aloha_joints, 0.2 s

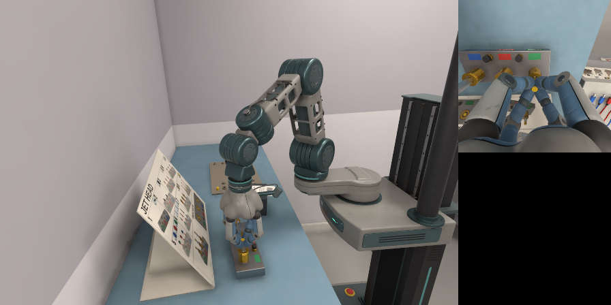R joints 3 -43 11 116 0 53 -10, 485 207 103, 1 1 -100, 65 76 1, 6, tips 0 -12 158, 13 0 156, 0 12 158, -12 0 157. Torso joints 593. Base. Camera 521 764 568, -2 -94 -35, -100 5 -6
[0.059, -0.755, 0.193, 2.017, -0.001, 0.925, -0.167, 0.04, 0.000, -0.012, 0.158, 0.013, 0.000, 0.156, 0.000, 0.012, 0.158, -0.012, 0.000, 0.157, 0.593, 0.000, 0.000, 0.000]

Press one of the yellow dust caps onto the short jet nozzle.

[0.059, -0.754, 0.210, 2.022, -0.002, 0.910, -0.167, 0.00, 0.000, 0.000, 0.152, -0.001, 0.002, 0.149, -0.002, -0.005, 0.148, 0.004, 0.002, 0.149, 0.593, 0.000, 0.000, 0.000]
